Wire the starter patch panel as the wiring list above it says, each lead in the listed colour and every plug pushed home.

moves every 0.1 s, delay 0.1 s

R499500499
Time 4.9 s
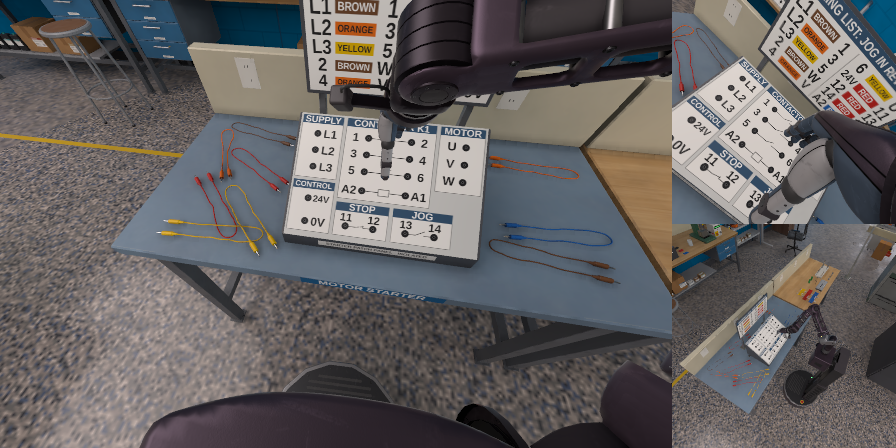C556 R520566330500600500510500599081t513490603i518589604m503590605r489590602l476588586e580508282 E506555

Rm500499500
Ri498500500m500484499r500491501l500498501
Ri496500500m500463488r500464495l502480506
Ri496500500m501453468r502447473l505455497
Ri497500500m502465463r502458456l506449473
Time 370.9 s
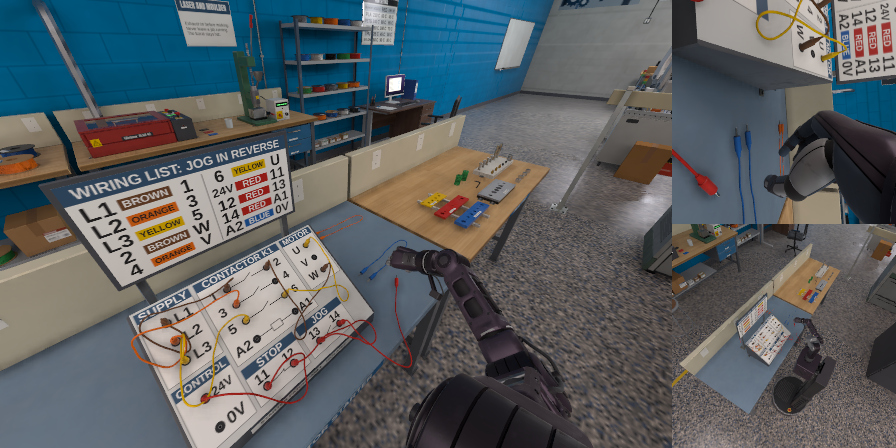C536 R548642390505576565403487523015t513520604i513558605m505536562r492534555l482533550e573610292 E457535

R506540510507497489500
R502528505504499493500
R500513501502500497500
hold
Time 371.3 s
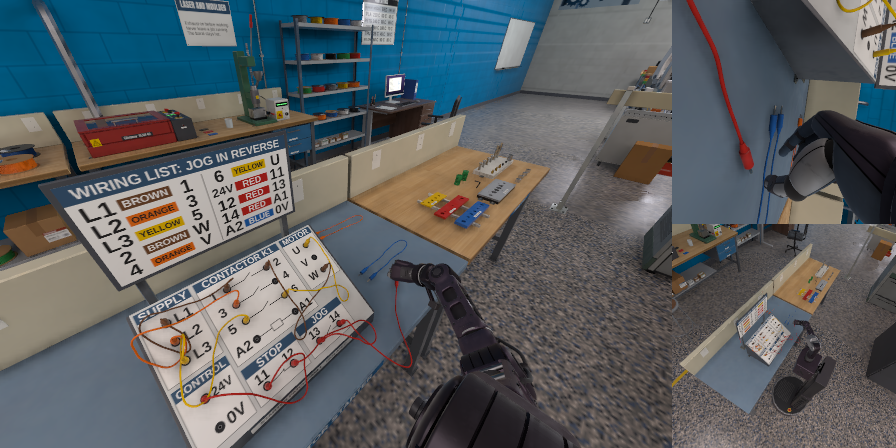C536 R552657395513567573402500518015t513520604i513558605m505536562r492534555l482533550e566613296 E457535

hold
hold
hold
hold
R499507499500500502500t500503500i500498500
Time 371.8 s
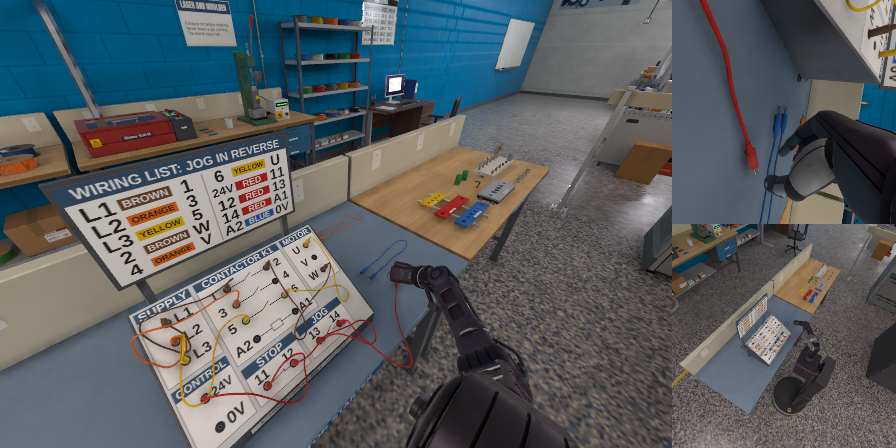C536 R552658396513567573402500518015t513520604i513558605m505536562r492534555l482533550e565614296 E457535

R500514499499501505500t501508499i501493499m500500498r500500498l500500498
R500516499t500503500i500498500m499500500r500501500l501500500
R499513499500501502500t500499500i500501500m500500501r500500501
R499512499500500501500m500500501r500500501l500500501
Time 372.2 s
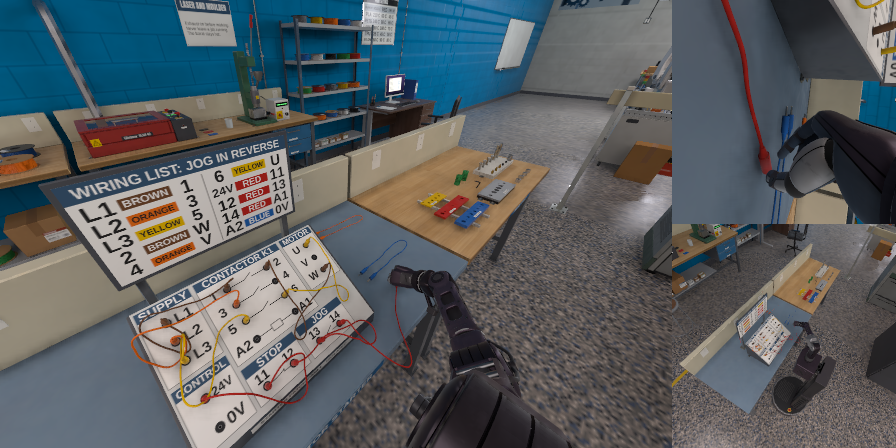C536 R552663395511568572402496519009t513524604i513555605m505536562r492534555l482533550e562614298 E457535

R499510499
R499506499
hold
hold
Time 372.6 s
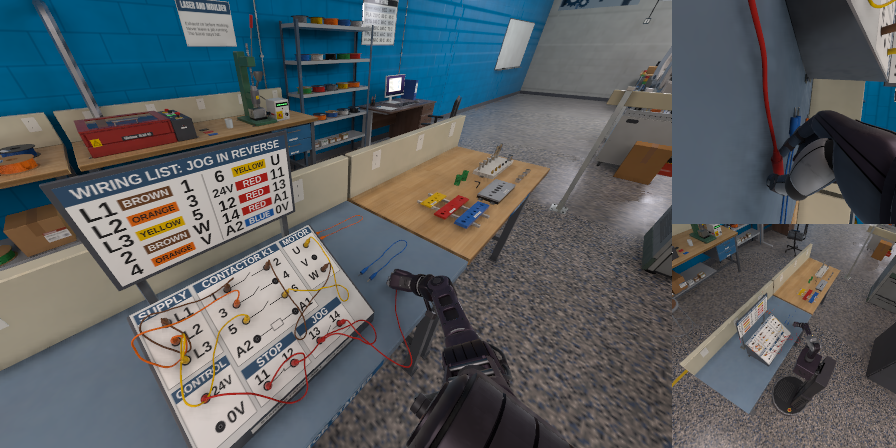C536 R552667396510568573402495519012t511522604i513557605m505536562r492534555l482533550e560615300 E457535

R500501499t502505500i500497500
hold
Ri500497500
Rt502504500i500496500
Rt502504500
Rt502504500i500496500
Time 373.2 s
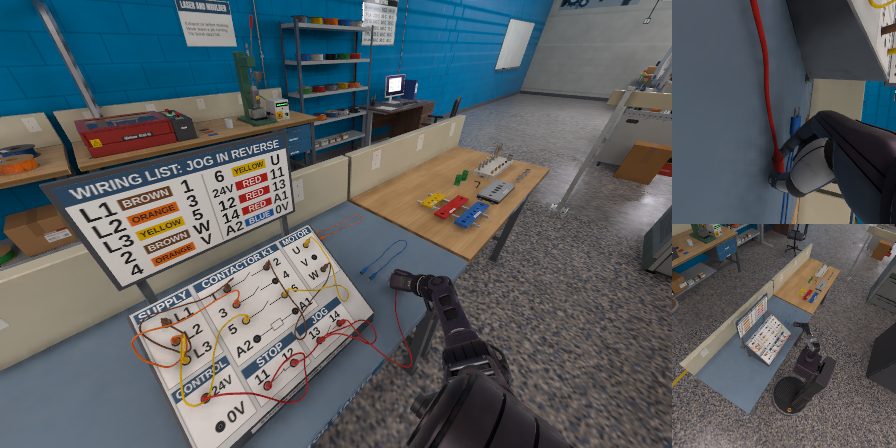C536 R552667396510568572402495519007t510526604i513555605m505536562r492534555l482533550e560615300 E457535

Rt502504500i500495500
Rt502505500i501495500
R499501499i501494500
Rt502504499i501494498
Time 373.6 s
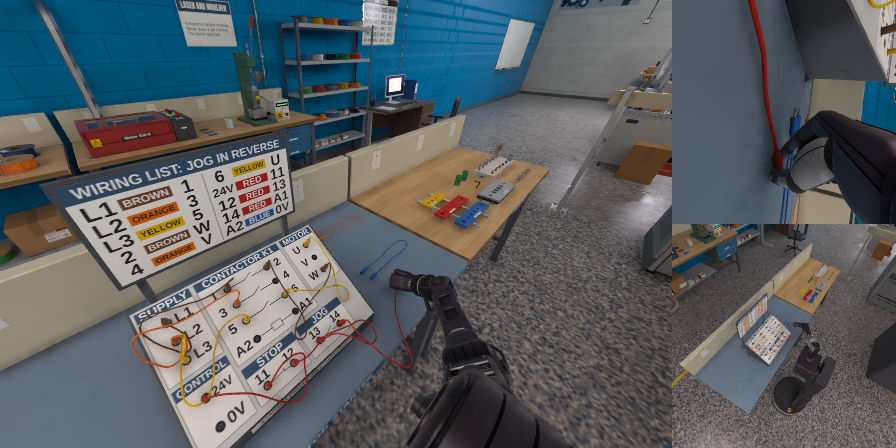C536 R552667396510568573402495519003t511529605i513552606m505536562r492534555l482533550e560615300 E457535

Rt503509497i502489496m500500498r500500498l500500498
Rt503513495i503485494m500500497l501500498
Ri503486495r500500497
Rt503514495i503485495m500500497l501501498
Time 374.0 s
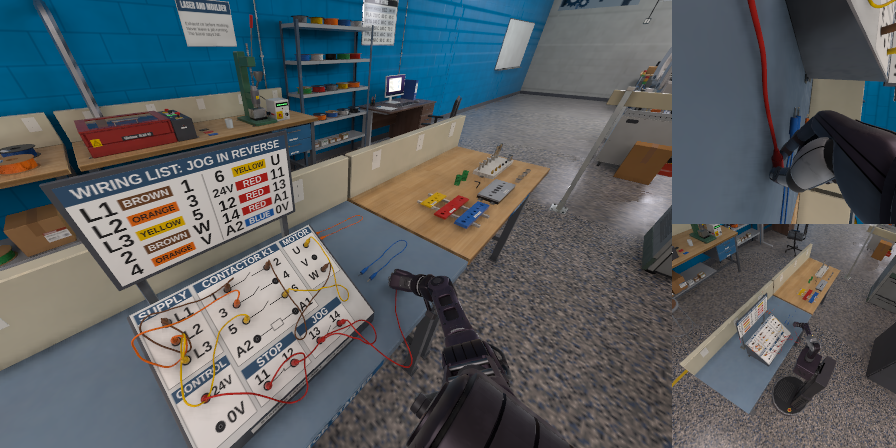C536 R552667396510568573402495519001t511530604i513551606m505537561r492534554l482533549e560615300 E457535

Rr500500498
Rm500500497r500500498l500500498
hold
Rm500500497r500500498l500500498
